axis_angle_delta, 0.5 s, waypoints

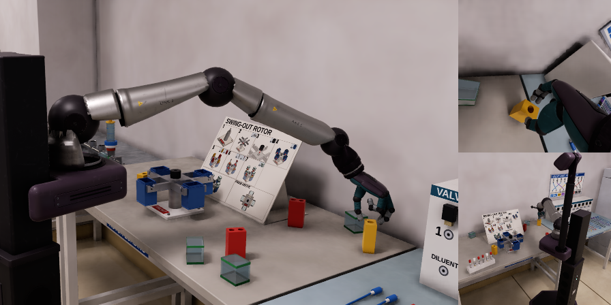R 664 -483 97, 0 0 -100, 49 -87 0, 38, tips 15 21 124, 23 74 125, 6 74 125, -10 40 66, -21 39 59. Base. Camera -640 -1048 589, 75 62 -23, 64 -77 3

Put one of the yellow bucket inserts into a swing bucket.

position: 0.0 0.0 -0.8; rotation: -0.10 -0.98 0.20 0.2; gripper: 4.2; thumb: 0.0 -0.3 0.0; index: 0.0 0.1 0.0; middle: 0.0 0.1 0.0; ring: 0.0 0.0 0.1; little: 0.0 0.0 0.1
base: 0.0 0.0 0.0
